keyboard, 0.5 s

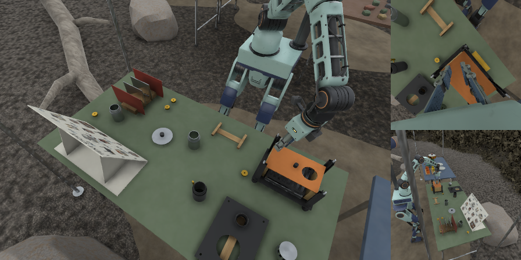R 323 663 434, -10 98 15, 87 1 50, 29. Base. Camera 866, 0 80 60, 100 0 0

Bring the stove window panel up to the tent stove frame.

> a108 f3 w93 k1 q4 l2
